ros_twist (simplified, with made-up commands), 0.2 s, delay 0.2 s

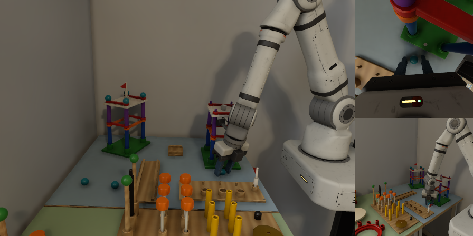R 421 57 6, 14 -23 -96, -86 -52 0, 37. Camera 585 856 433, 0 -96 -29, -100 -1 4

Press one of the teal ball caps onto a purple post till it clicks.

twist: {linear: {x: 0.000, y: 0.000, z: 0.000}, angular: {x: 0.00, y: 0.00, z: 0.00}}
gripper: {position: 0.000}
